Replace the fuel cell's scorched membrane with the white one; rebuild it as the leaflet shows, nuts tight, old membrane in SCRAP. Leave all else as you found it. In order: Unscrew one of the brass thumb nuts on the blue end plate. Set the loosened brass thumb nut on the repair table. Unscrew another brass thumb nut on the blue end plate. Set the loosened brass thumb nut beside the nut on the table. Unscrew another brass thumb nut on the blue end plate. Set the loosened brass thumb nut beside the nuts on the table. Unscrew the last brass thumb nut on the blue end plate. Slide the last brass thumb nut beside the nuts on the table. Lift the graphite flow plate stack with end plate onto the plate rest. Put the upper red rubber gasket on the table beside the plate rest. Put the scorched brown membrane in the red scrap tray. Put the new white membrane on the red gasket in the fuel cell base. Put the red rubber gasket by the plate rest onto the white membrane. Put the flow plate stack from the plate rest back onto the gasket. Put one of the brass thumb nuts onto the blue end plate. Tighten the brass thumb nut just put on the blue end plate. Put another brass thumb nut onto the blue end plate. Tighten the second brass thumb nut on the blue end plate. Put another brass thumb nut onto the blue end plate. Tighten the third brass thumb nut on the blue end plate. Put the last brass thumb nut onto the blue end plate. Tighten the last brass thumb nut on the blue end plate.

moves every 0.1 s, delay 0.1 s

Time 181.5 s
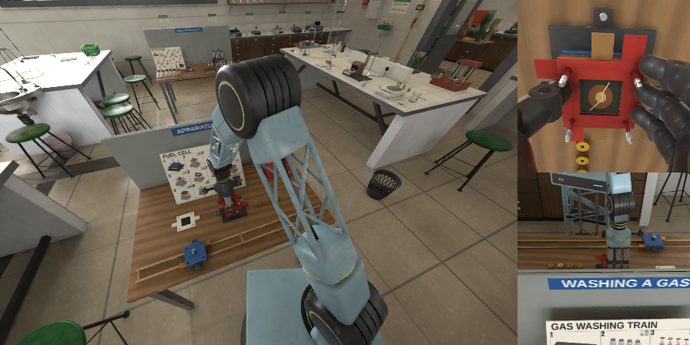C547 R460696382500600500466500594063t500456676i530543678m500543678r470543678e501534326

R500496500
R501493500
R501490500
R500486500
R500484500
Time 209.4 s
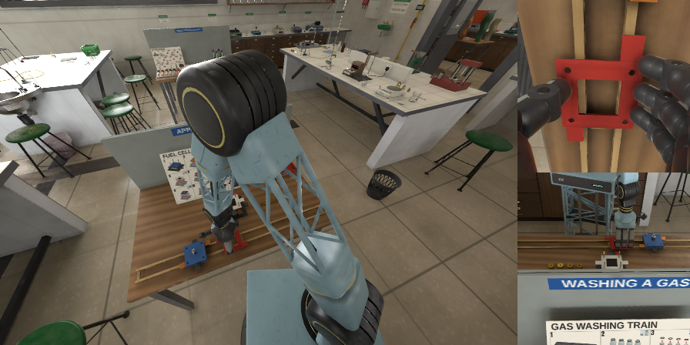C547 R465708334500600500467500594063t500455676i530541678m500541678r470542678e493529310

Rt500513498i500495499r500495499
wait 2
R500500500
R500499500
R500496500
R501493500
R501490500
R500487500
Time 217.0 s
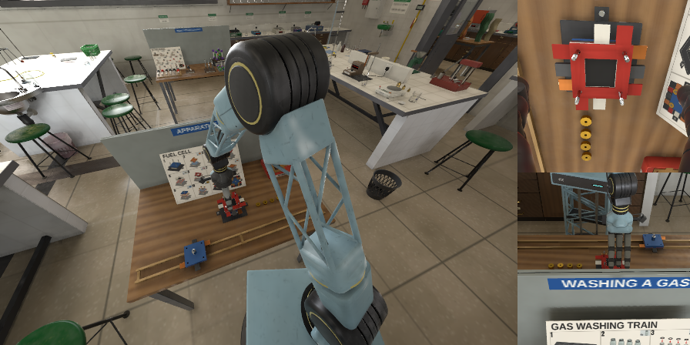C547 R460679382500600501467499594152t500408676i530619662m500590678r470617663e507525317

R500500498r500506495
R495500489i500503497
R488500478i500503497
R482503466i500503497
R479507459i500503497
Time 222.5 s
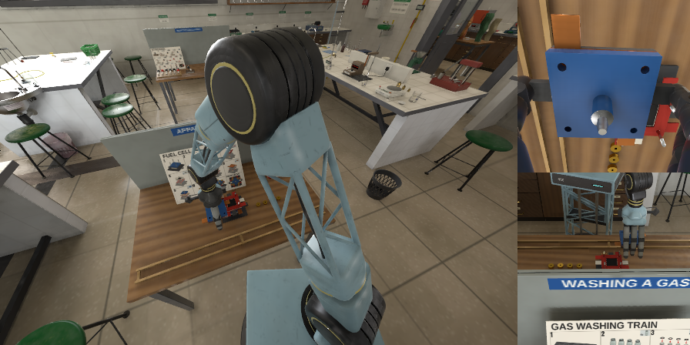C547 R452682362499600500466500594136t500417677i530600674m500577680r470603673e503523308

R524495542
R522500538
R518505530
R512509519
R506510510
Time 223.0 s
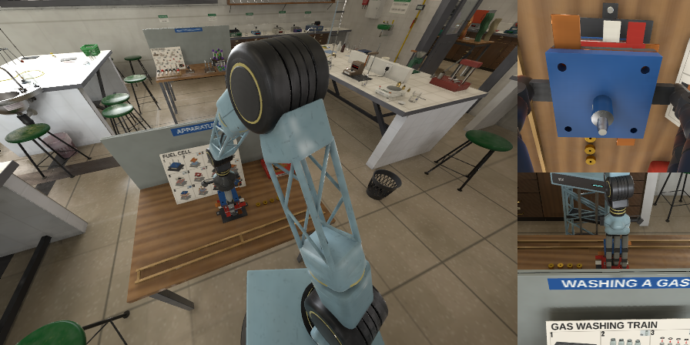C547 R464683381499600500467500594136t500418677i530600674m500577680r470603673e508526318

R502506502
hold
hold
hold
R500503501501499500500
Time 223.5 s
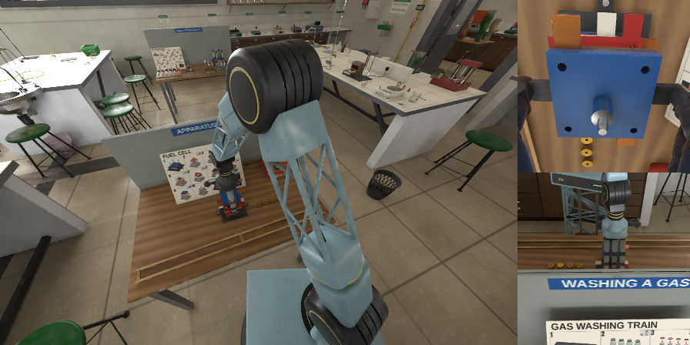C547 R465686382500600500467500594136t500417677i530600674m500577680r470603673e507528321

R500508501
R500508501
R500504500
R500501500
R500501500
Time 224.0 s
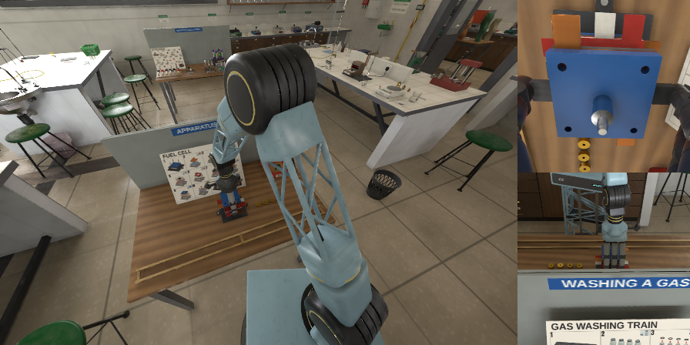C547 R464690383500600501466499594136t500417677i530600674m500577680r470603673e506529323

R500501500
R500501499
hold
R501499500
hold
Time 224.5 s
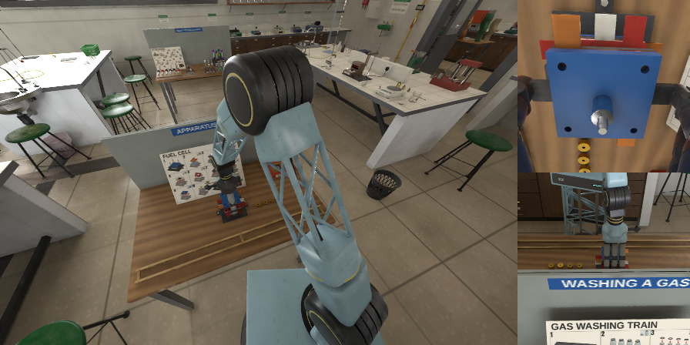C547 R464691383500600501466499594136t500417677i530600674m500577680r470603673e505530323

hold
R500501500
R500504500
R500506500
R500506500
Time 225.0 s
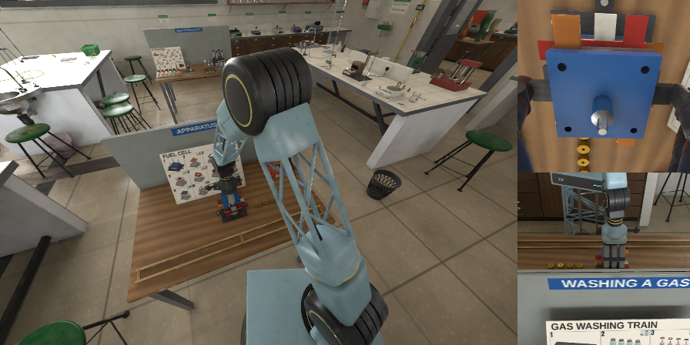C547 R464693383500600501466499594136t500417677i530600674m500577680r470603673e505531324

R500506500
R500505500
R501504500
R501503500
R500502500
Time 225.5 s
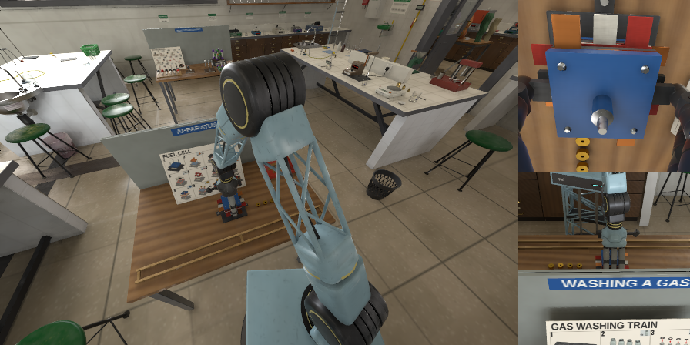C547 R465697383500600501466499594136t500417677i530600674m500577680r470603673e503533326

R500503500t500532504i500499500m500449500r500504498
Rt500511503m500483503r500501499
R500499500500501500500t500499500i500501500m500501500r500499500
Ri500501500r500499501
hold
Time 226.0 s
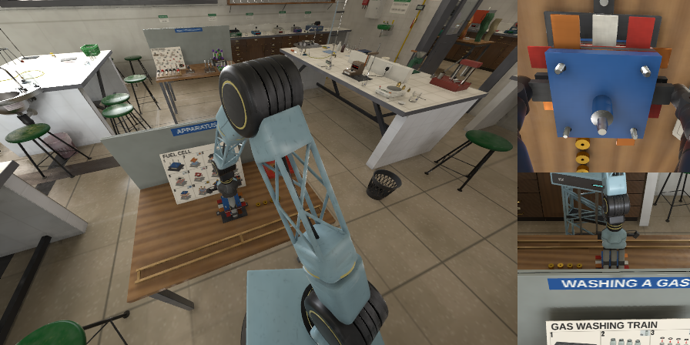C547 R464698383500600501467499594140t500415677i530601674m500579680r470603673e502534327

Rt500500501m500500501
Rt500498500i500503498m500502500r500502499
R501498500t500497500m500502500
R501493500m500502500
R500486499i500507496r500506496
R500481499i500514491m500503499r500512491
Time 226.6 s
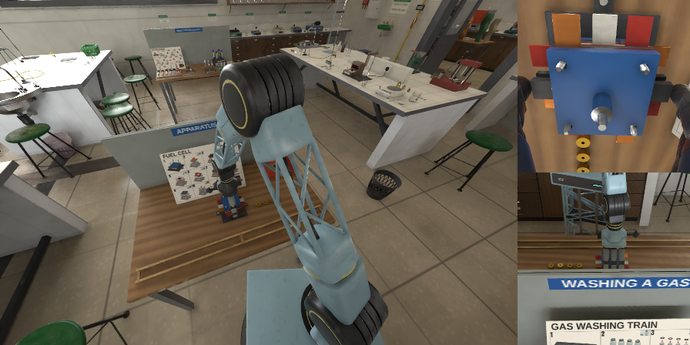C547 R465697383500600501467499594147t500412677i530603673m500582680r470606672e503533326

R501479500t500499499i500520485m500503498r500518486
R503486501t500503499m500500498
R506494502500499500500t500506499i500509492m500495498
R509498503t500509499m500491499
R511497503500499500500t500509500m500490500
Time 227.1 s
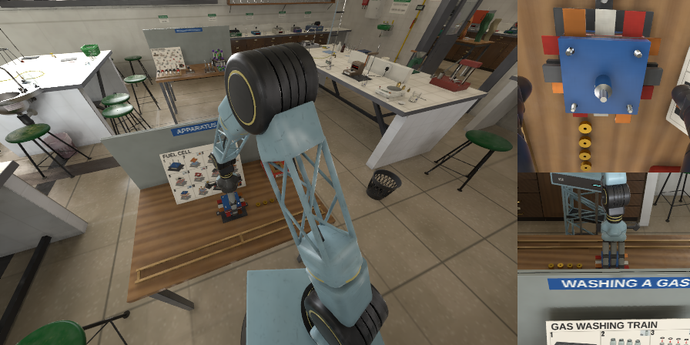C547 R466689383500600501466499594145t500414676i530620661m500582679r470623659e506529323

R512497503t500509500m500490500
R512498503500499500500t500508500m500489500
R512498503t500507500m500489500
R513498503500499500500t500507500m500489500
R512498503t500507500m500489500
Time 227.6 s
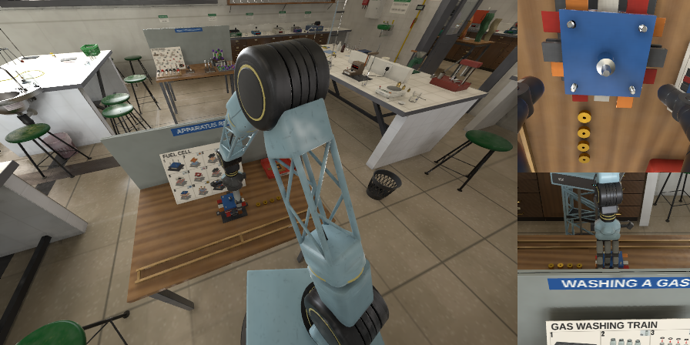C547 R471688385499600501465499594119t500426676i530621661m500568678r470624657e510528323

R512498504499499500500t500507499m500488500
R512498504499498500500t500508499m500488500
R512499503t500509500m500488500
R512500503t500509500m500488500
R512500503500499500500t500510500m500488500
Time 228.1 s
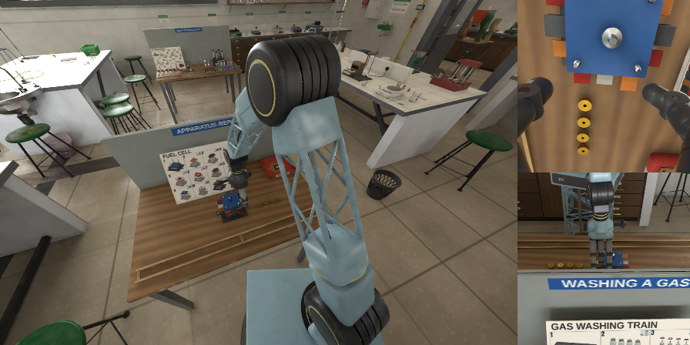C547 R478687387499600500462499593089t500437676i530621661m500549678r470624657e514527324

R512500503t500510500m500488500
R513500503500499499500t500509500m500488500
R513501503t500509500m500489500
R512502502500499500500t500510500m500495500
R512502502t500512500m500496500
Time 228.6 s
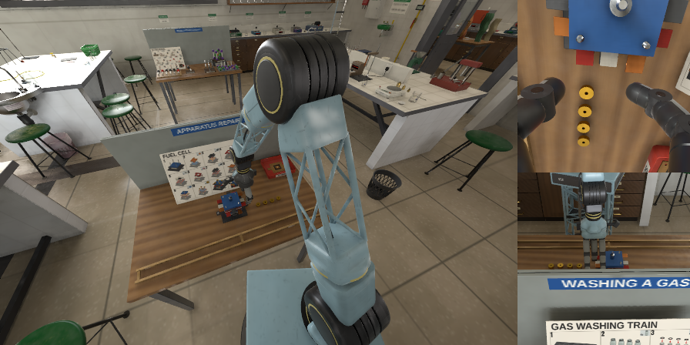C547 R485687388500600500461500592060t500449676i530621661m500532678r470624657e517526325

R512502502500499500500t500512500
R512503503t500512500m500498500
R512504502500499500500t500512500
R512504502500499500500t500508498i500502498m500486496r500499501
R511505501500498500500t500501500i500504496m500499500r500500499
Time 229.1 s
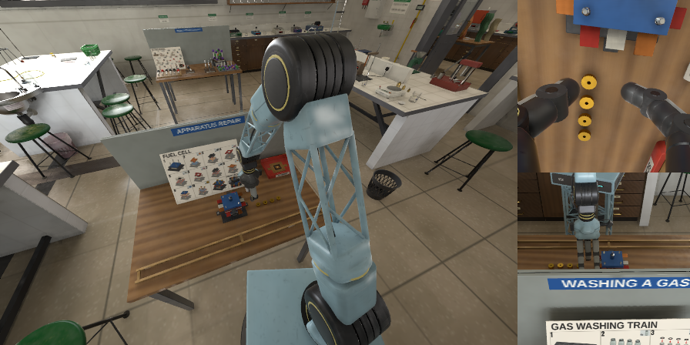C547 R491689389499600500459500591040t500465676i530621660m500528678r470624657e521526327

R511506501t500502500
R511507501t500502501m500507502
R510507500500499500500i500503497r500505496
R509507500r500505496
R508508500
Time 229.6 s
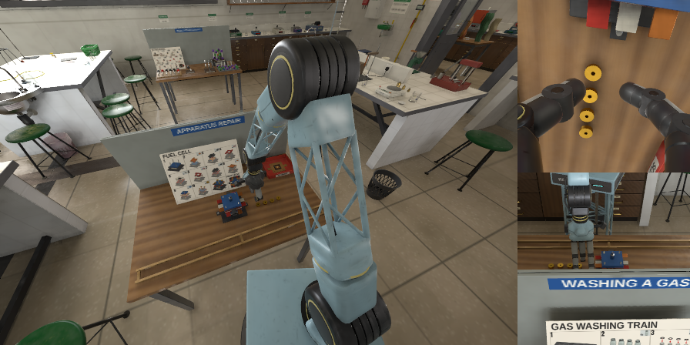C547 R497692390499600500457500590034t500470676i530620661m500527678r470620661e523527330

R508510499500499499500i500503497
R506511498i500503497
R505511498500499500500i500506494
R505511498500499500500i500507494
R504511497500499500500
